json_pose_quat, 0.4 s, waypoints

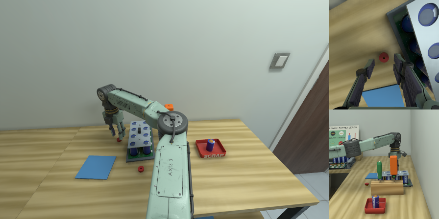R 848 75 55, 0 0 -100, -56 -83 0, 45. Base. Camera 242 -24 553, 82 -23 -52, -27 -96 0
{"arm": {"position": [0.848, 0.075, 0.055], "rotation": [0.001, -0.957, 0.290, -0.002], "gripper": 0.045}, "base": [0.000, 0.000, 0.000]}

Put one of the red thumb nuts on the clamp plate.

{"arm": {"position": [0.851, 0.073, 0.021], "rotation": [0.001, -0.957, 0.290, -0.001]}}
